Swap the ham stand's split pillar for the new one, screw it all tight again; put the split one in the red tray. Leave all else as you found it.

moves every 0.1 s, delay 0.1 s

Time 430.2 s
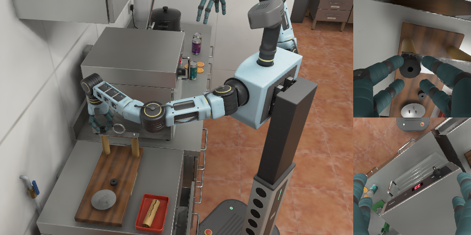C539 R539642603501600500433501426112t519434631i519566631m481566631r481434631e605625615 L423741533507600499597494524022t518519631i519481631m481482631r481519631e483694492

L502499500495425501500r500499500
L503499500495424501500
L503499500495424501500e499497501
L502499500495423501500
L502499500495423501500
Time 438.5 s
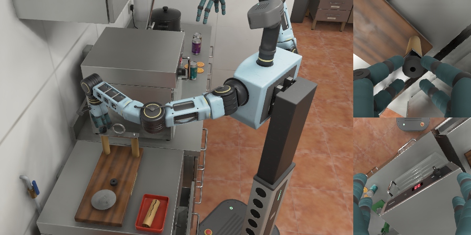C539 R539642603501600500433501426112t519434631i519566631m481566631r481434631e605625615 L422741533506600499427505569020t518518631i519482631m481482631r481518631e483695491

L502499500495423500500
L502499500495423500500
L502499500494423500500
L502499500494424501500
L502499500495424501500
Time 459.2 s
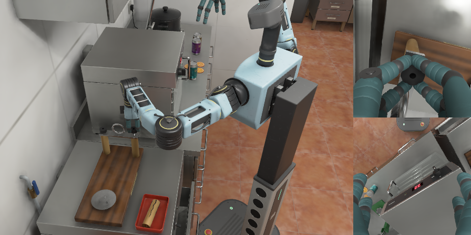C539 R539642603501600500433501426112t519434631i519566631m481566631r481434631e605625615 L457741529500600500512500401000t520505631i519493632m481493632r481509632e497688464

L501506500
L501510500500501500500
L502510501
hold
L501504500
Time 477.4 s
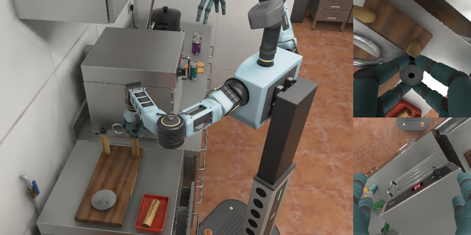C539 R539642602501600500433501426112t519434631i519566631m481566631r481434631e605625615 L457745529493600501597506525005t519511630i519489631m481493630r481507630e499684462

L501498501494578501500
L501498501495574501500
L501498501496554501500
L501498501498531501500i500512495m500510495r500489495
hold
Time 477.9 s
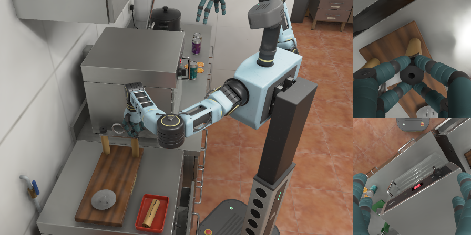C539 R539642603501600500433501426112t519434631i519566631m481566631r481434631e605625615 L457745529493600501576506435004t519510630i519490630m481493630r481507630e499684462

hold
hold
Lt499495498i500509496m500507496r500491496
L502497501t499497499i500507497m500506497r500493497
L502496500t499501500i500501499m500499499r500500499
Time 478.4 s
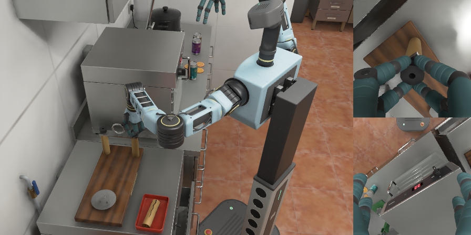C539 R539642603501600500433501426112t519434631i519566631m481566631r481434631e605625615 L457745529493600501571506430003t520510630i519491630m481493630r481507630e499684462

L502494500500499500500t499506501i500494500m500492501r500508500
L502491500500497500500t499508501i500491501m500489501r500510501
L502488500501488500500t499507501i500491501m500489501r500510501
L502489500502475500500t499505501m500491501
L502491500503458500500t500501500i500498500m500497500r500503500
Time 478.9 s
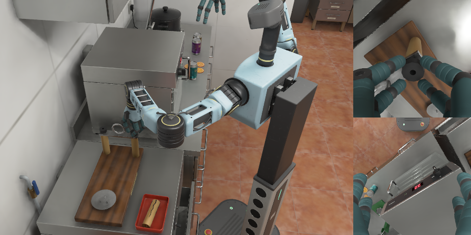C539 R539642603501600500433501426112t519434631i519566631m481566631r481434631e605625615 L457742529493600501579506439020t518519631i519482631m481482631r481518631e499684462

L502495500504441500500
L502497500505430499500m500501500r500499500
L502499500505424499500t500499500m500501500
L502499500506422499500
L502499500505421500500
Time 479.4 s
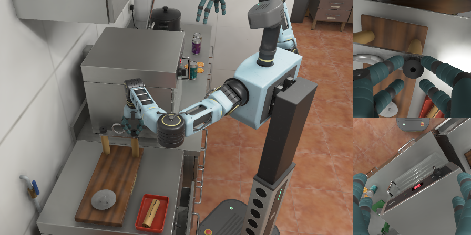C539 R539642603501600500433501426112t519434631i519566631m481566631r481434631e605625615 L457741529493600501596506526020t519518631i519482631m481481631r481518631e499684462

L502499500505421500500
L502499500505421500500
L502499500506421500500
L501499500506421500500
L502499500506421500500
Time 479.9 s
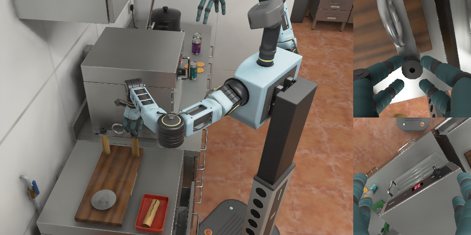C539 R539642603501600500433501426112t519434631i519566631m481566631r481434631e605625615 L457741529493600501521501598020t518518631i519482631m481482631r481518631e499683462

L502499500506421499500
L502499500506421499500
L501499500506421499500
L501499500505421499500
L502499500505421499500
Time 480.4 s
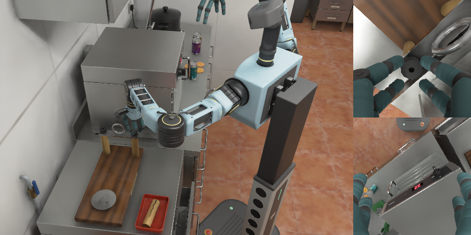C539 R539642603501600500433501426112t519434631i519566631m481566631r481434631e605625615 L457741529493600501423494563020t518518631i519482631m481482631r481518631e499683462

L502499500505421499500
L502499500505421500500
L502499500505421500500
L502499500506421500500
L502499500506421499500
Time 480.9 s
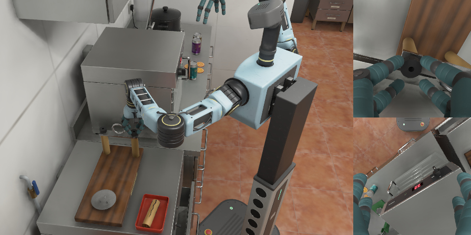C539 R539642603501600500433501426112t519434631i519566631m481566631r481434631e605625615 L457741529493600501409493460020t518518631i519482631m481482631r481518631e499683462

L502499500506421499500
L501501500505425499500
L501505500505432499500
L501508500504445500500
L502510500503461500500
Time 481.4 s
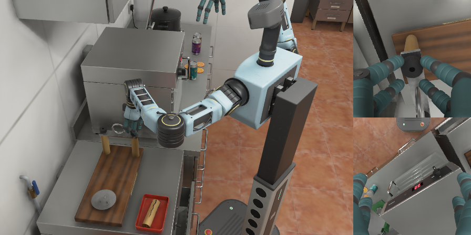C539 R539642603501600500433501426112t519434631i519566631m481566631r481434631e605625615 L457743529493600501490500400020t518518631i519482631m481482631r481518631e499684462

L502509500502476500500
L502505500501488500500
hold
hold
hold
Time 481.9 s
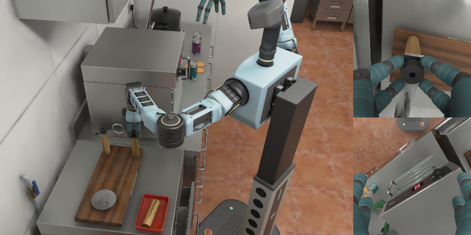C539 R539642603501600500433501426112t519434631i519566631m481566631r481434631e605625615 L457745529493600501506501400020t518518631i519482631m481482631r481518631e499684462

hold
L502499500500501500500t500495500i500505500m500505500r500494500
L502499500500502500500
L502499499500504500500t500495500m500505500r500494500
L502499500499507500500t500500499i500505500m500505500r500494500
L502500500498518500500t500501500i500505500m500505500r500494500
L501500500498531500500i500505500m500500499r500494500
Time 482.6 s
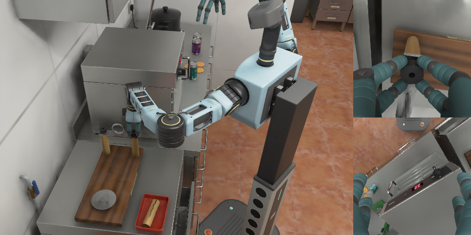C539 R539642603501600500433501426112t519434631i519566631m481566631r481434631e605625615 L457745529493600501500501400011t519514631i519487631m481487631r481511632e499684462

L501500500497549501500t500499500i500501499m500502499r500497499
L502499500496563501500t500495498i500506497m500506497r500493496
L502499500495572501500t500492497i500511495m500511496r500489494
L502499500494577501500t500492497i500513494m500513495r500486493
L502499500494578501500
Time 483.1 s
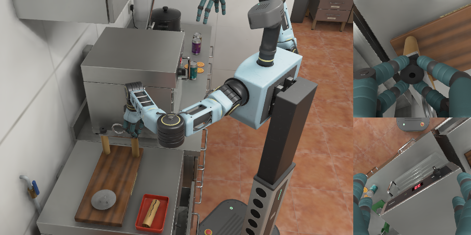C539 R539642603501600500433501426112t519434631i519566631m481566631r481434631e605625615 L457745529493600501432496427007t519513630i519489631m481490630r481508631e499684462

L502498500495579501500m500508497r500489495
L502498500495579501500i500511495m500507497
L502498499495579501500m500508496
L502498499494579501500
L502498499494579501500
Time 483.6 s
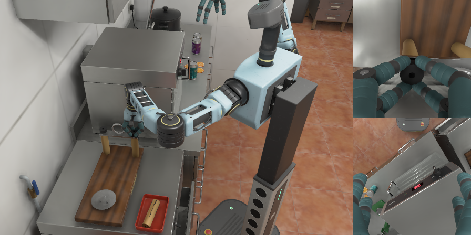C539 R539642603501600500433501426112t519434631i519566631m481566631r481434631e605625615 L457745529493600501407493537005t519511630i519490630m481493629r481507630e499684462

L501498499494579501500
L501498499495578501500
L501498499495578501500
L501498500495579501500
L501498500495579502500t499494498i500512496m500509497r500488495
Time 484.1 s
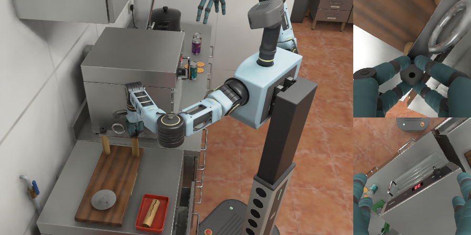C539 R539642603501600500433501426112t519434631i519566631m481566631r481434631e605625615 L457745529494600501479498598004t519510630i519490630m481493629r481507630e499684462

L501498500495579502500
L501498500495579502500
L501499500495579501500
L501499500494579501500t500494498i500512494m500510496
L501499500495579501500
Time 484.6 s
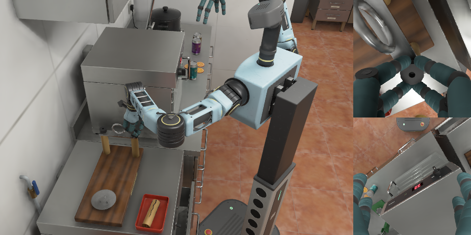C539 R539642603501600500433501426112t519434631i519566631m481566631r481434631e605625615 L457745529493600501577505563003t519510630i519491631m481493630r481507630e499684462

L501499500495579501500
L501499501495579501500t499495498i500512494r500487494
L502498501495579501500
L502498501495575501500
L502498500496554501500
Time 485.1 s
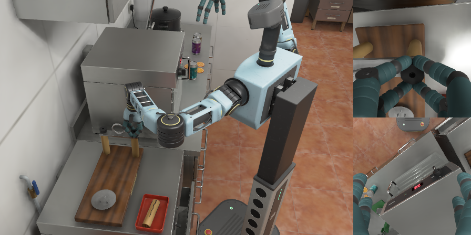C539 R539642602501600500433501426112t519434631i519566631m481566631r481434631e605625615 L457745529493600501591507460000t519508629i519492631m481493630r481507631e499684462

L502498500498531501500
Lt499497499i500510496m500508496r500488495
Li500509496m500507496r500489495
Li500510496m500508496r500488495
Lt499496499i500512495m500509496r500486494
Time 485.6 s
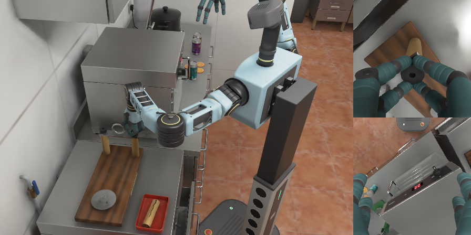C539 R539642603501600500433501426112t519434631i519566631m481566631r481434631e605625615 L457745529493600501570506429000t519508630i519491631m481493630r481507631e499683462

Lt499498499i500509496m500507497r500489495
L502497500t499506500i500498498m500496499r500501498
L502495500499499500500t499516502i500486501m500484501r500515500
L502492500500497500500t499518502i500482501m500480501r500519500
L502490500500489500500t499517502i500482501m500480501r500520500
L501490500501477500500t500508500i500489500m500483500r500511500
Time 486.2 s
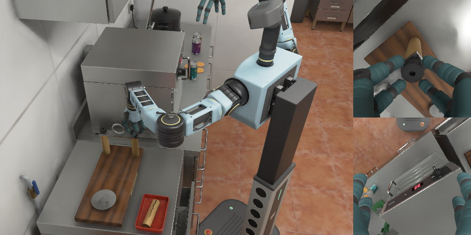C539 R540642603501600500433501426112t519434631i519566631m481566631r481434631e605625615 L457743529493600501573506432032t519525631i519477632m481479631r481523631e499683462

L504492499502462499500t500502500i500496500m500486500r500504500
L509495498503447498500m500489500e502496498
L512498499504436498500i500501500
L511499501504431498500m500499501
L508499502503429498500m500505501
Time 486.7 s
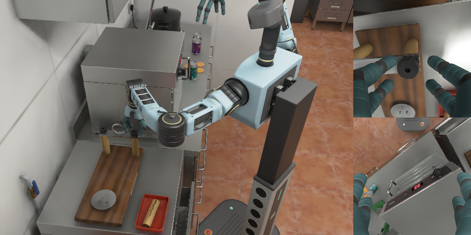C539 R539643603501600500433501426112t519434631i519566631m481566631r481434631e605625615 L460742529495600501600505495038t519527631i519473631m481466631r481527631e500682461

L505498504503429498500m500507501
L503499504502429498500m500506500
L502499504502429498500
L501500504502428498500
L501499504502428499500
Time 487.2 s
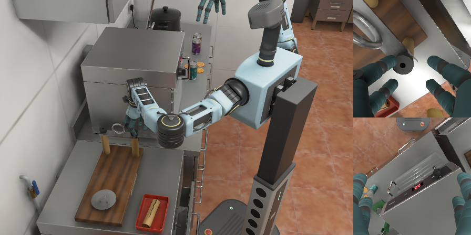C539 R539642603501600500433501426112t519434631i519566631m481566631r481434631e605625615 L461741530497600500559501581038t519527631i519473631m481473631r481527631e499685463

L502499504501428499500
L503499504501429499500
L503501504501432499500
L502505503500438499500
L501508501500450499500
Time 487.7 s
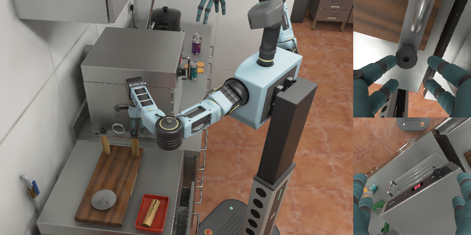C539 R539642603501600500433501426112t519434631i519566631m481566631r481434631e605625615 L461742532499600500468500595038t519527631i519473631m481473631r481527631e497689464

L501510500500465499500
L502509500500479500500
L502505500500489500500
hold
hold
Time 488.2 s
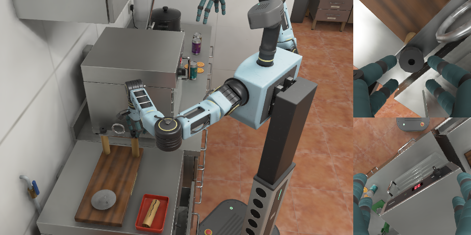C539 R539642603501600500433501426112t519434631i519566631m481566631r481434631e605625615 L461745532500600500439500579038t519527631i519473631m481473631r481527631e497690464

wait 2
L502499499500501500500t500488500i500513500m500512500r500488500
L502499499500503500500
L502499499500507500500t500491500i500509500m500509500r500491500
L503500498500513500500t500495497i500509496m500507497r500493497
L504500496500523500500t500488494i500520491m500515493r500485493
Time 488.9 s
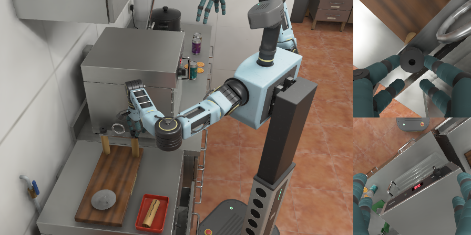C539 R539642603501600500433501426112t519434631i519566631m481566631r481434631e605625615 L461745532500600500442500581026t519520632i519478633m481483631r481517631e497689464

L504500495500531500500t500481491i500530485m500524487r500476487
L504499495500534500500m500520489r500480489
L503499495500534500500t500480492i500530486m500514493r500486493
L503498495500533500500
L502498495500532500500
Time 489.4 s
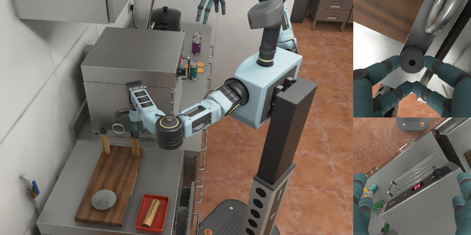C539 R539642603501600500433501426112t519434631i519566631m481566631r481434631e605625615 L462745530500600500479500598023t519520630i519480631m481495626r481506626e499686463

L502498495501532500500
L501499495501530500500
L501499496500525501500
L501499497500519501500
L501499497500514500500
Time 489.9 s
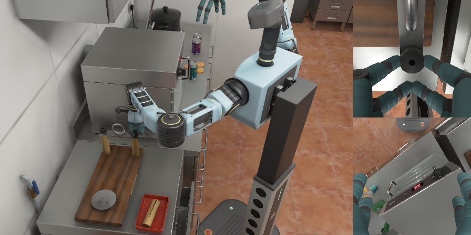C539 R539642603501600500433501426112t519434631i519566631m481566631r481434631e605625615 L462745528500600500519500598023t520520630i519480631m481495626r481506626e500683462

L502499501500496500500
hold
hold
hold
L502499500
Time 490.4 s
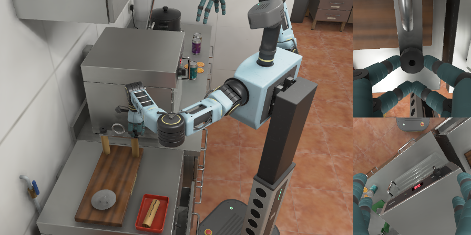C539 R539642603501600500433501426112t519434631i519566631m481566631r481434631e605625615 L462745528500600500518500598023t519520630i519480631m481495626r481506626e500683462

L502499500500502500500
L502499499500505500500i501530486
L502499498501509500500i501530486
L501499498501513500500i501530486
L501499498500515500500i501530486
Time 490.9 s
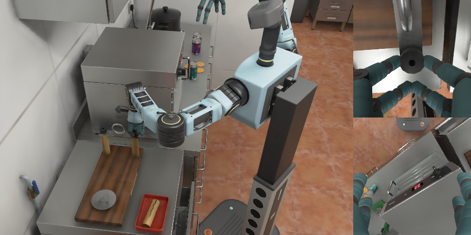C539 R539642603501600500433501426112t519434631i519566631m481566631r481434631e605625615 L462745528500600500523500597023t520520630i519480631m481495626r481506626e500682462

L501499498500516500500i502530486
L501499498500515501500i502530486
L502499500500497500500i502530486
L502499501500492500500i502530486
Li502530486
